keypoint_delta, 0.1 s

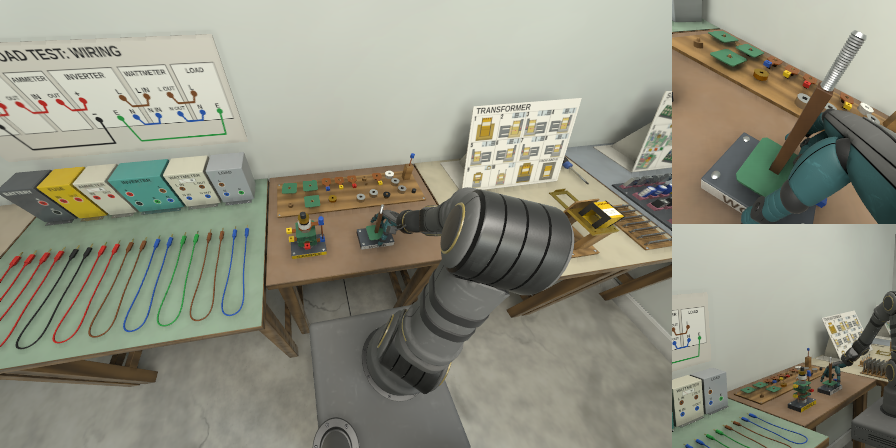R 130 580 423, -39 92 -6, -16 0 99, 55, tips 13 -6 104, 13 86 105, 5 37 63. Base. Head -10 52. Camera 614, 0 79 62, 100 0 0

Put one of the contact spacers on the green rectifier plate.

R518479524500499514502499480t500513500i500488500m500499499 B500500500
